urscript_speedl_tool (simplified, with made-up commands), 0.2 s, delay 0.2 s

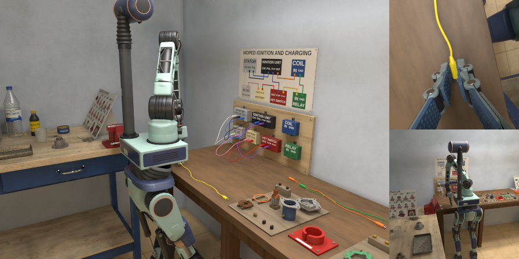R -79 568 1538, 9 98 -15, -87 0 -49, 11. Base. Camera 599, 0 25 97, 100 0 0

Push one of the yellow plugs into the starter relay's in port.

speedl(in_tool([-0.051, -0.103, -0.003, 0.15, 0.02, -0.92]), a=5)
rq_move(255)
set_base([0.000, 0.000, 0.00])
